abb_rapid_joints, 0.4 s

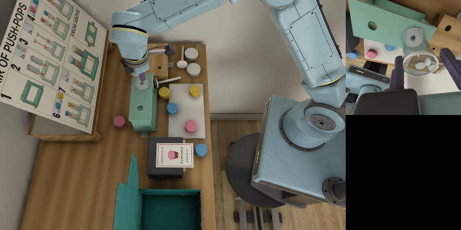R joints 22 40 49 84 -56 83 -39, 612 65 193, 0 -1 -100, 72 -69 0, 57. Torso joints 522. Base. Camera 393 413 813, 14 -37 -92, -96 -30 -2
MoveAbsJ [22.1,40.5,49.2,84.2,-56.0,83.3,-39.0], vmax, fine, tool0;
g_MoveTo 56.8;
Set_torso [522.5];
Set_base [0.0,0.0,0.0];

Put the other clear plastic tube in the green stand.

MoveAbsJ [21.9,39.6,49.2,83.1,-55.7,85.1,-40.4], vmax, fine, tool0;
Set_base [0.0,0.2,0.0];
